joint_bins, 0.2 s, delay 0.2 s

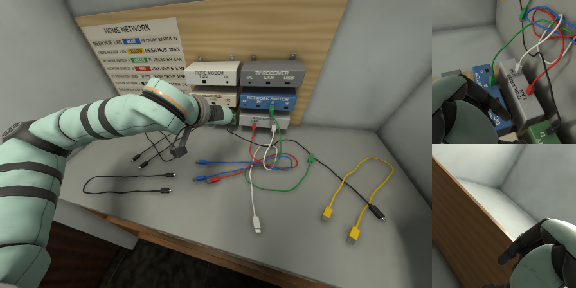R joints 83 32 24 116 -141 66 131, 541 -205 527, 92 38 9, -26 42 87, 16, tips 13 20 105, 12 60 105, 5 36 62. L joints 91 70 -50 129 77 -84 26, 566 131 173, 68 29 -67, -39 92 0, 16, tips 13 -19 104, 13 -60 105, 6 -36 62. Torso joints 114. Base. Head 17 27. Camera 245 27 415, 67 26 -70, 27 -96 -9

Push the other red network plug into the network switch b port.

128 128 128 128 128 128 128 51 128 128 128 128 128 128 128 128 128 151 109 100 128 158 63 212 50 128 128 128 128 128 128 128 128 128 128 128 128 128 128 128
